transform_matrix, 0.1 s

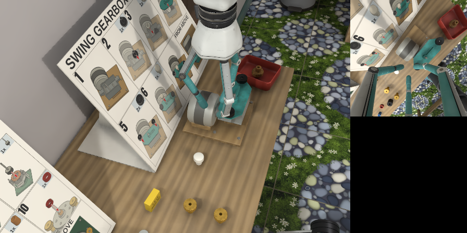R 447 -71 116, -1 -1 -100, -100 -2 1, 32, tips 0 -22 200, 20 11 200, -19 11 200. Camera 371 425 648, 21 -63 -75, -97 -24 -6
matrix: 0.023 -1.000 -0.007 0.447 -1.000 -0.023 -0.009 -0.071 0.008 0.007 -1.000 0.116; gripper: 0.032; thumb: 0.000 -0.022 0.200; index: 0.020 0.011 0.200; middle: -0.019 0.011 0.200

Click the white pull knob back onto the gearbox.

matrix: 0.167 -0.986 0.002 0.463 -0.986 -0.167 0.000 -0.019 0.000 -0.002 -1.000 0.081; thumb: 0.000 -0.023 0.200; index: 0.019 0.010 0.199; middle: -0.019 0.012 0.200
